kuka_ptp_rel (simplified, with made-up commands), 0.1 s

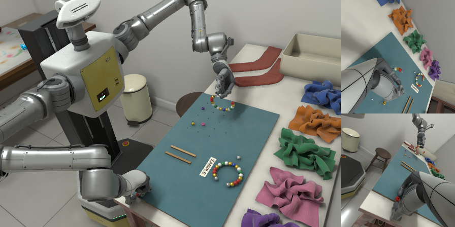R joints 87 98 -95 122 131 -46 -56, 488 -356 12, 0 2 -100, 22 98 2, 9, tips 17 32 122, 18 69 124, 7 47 80, -11 43 71. L joints 103 76 -106 126 94 -17 139, 613 96 140, 1 -98 -21, -59 -17 79, 1, tips 17 -39 134, 17 -63 135, 7 -49 68, -11 -47 60. Torso joints 513. Camera 888 -717 786, -41 64 -65, 89 45 -11

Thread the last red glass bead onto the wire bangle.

R: GRIP(6.1)
R: SET_thumb({thumb_x 0.3, thumb_y 2.4, thumb_z 0.0})
R: SET_index({index_x 0.5, index_y -3.3, index_z -0.2})
L: GRIP(0.0)
L: SET_thumb({thumb_x 0.0, thumb_y 1.0, thumb_z 0.0})
